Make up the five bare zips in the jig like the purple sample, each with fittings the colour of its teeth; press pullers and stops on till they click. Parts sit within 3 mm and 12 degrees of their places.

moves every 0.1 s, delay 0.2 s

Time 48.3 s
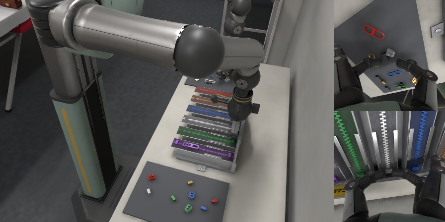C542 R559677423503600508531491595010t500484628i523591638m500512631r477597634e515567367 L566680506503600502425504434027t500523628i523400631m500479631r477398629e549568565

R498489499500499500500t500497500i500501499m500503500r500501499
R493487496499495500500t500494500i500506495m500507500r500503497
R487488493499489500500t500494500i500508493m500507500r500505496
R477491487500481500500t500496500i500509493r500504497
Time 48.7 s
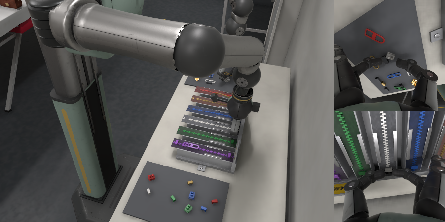C542 R558674423503600508530492595014t500482629i523591638m500514631r477597634e514566366 L567681505503600502426503433027t500523628i523400631m500479631r477398629e550568564

R468493481500472500500m500503500e486485481
R461496476499467500500i500504497r500504496e484483481
R457498475499464500500
R455499474499462500500
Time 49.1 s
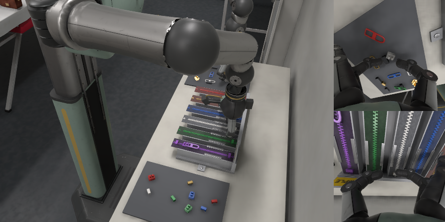C542 R549670417501600508502492600025t500477628i523601630m500520631r477599632e510560360 L567681505503600502425503433027t500523628i523400631m500479631r477398629e550568564

R455499474499462500500
R456500474499462500500
R456501474499461500500e473509473
R456500474499462499500e467517469
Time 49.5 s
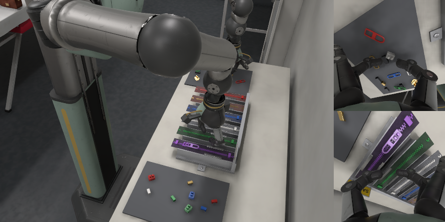C542 R530670406497600506449494586027t500477629i523602629m500521631r477602629e500555349 L567681505503600502426503433027t500523628i523400631m500479631r477398629e550568564

R456500474499462499500e463517469
R455501473499462500500e462513473
R457502474499463500500e459517476
R457507475499463499500
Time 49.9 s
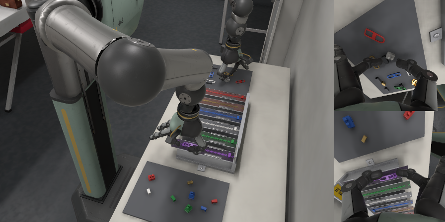C542 R511670394496600503410495543027t500477629i523602629m500521631r477602629e485559336 L567681505503600502426503433027t500523628i523400631m500479631r477398629e550568564

R461512477499466499500
R469518482499473500500e466520487
R480522488499482500500e476523492 Le501499496
R490520493499490500500e489517496
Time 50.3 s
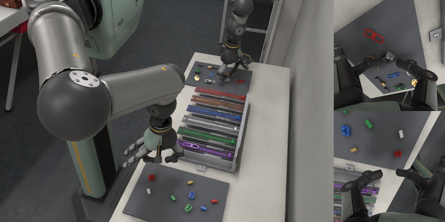C542 R493673383497600500401497490027t500477629i523602629m500521631r477602629e466566326 L567681505503600502425504433027t500523628i523400631m500479631r477398629e550568564

R496513498e497511498
R498505501
R499501501
hold
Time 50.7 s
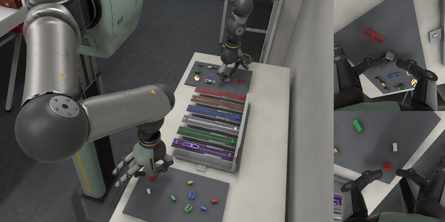C542 R488681379497600499404496472027t500477629i523602629m500521631r477602629e459574324 L567681505503600502425504433027t500523628i523400631m500479631r477398629e550568563

hold
hold
hold
R500499501
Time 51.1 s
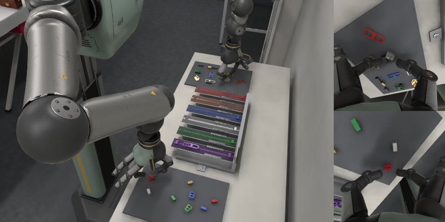C542 R488682379497600498404496472027t500477629i523602629m500521631r477602629e459574324 L567681505503600502426504433027t500523628i523400631m500479631r477398629e550568564

L500500501
R500499501
hold
hold
hold
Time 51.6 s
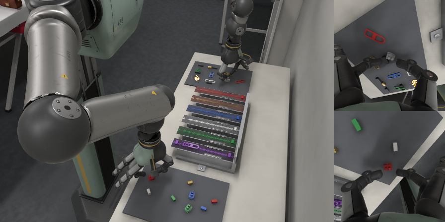C542 R488681380497600498404496472027t500477629i523602629m500521631r477602629e460574324 L567681505503600502425504433027t500523628i523400631m500479631r477398629e550568564

L498501501500501500500
L498504501t500498501i500498498m500502500
L499505501t500495501m500505500
L499504501t500495500m500505500
L499503500t500496500m500505500
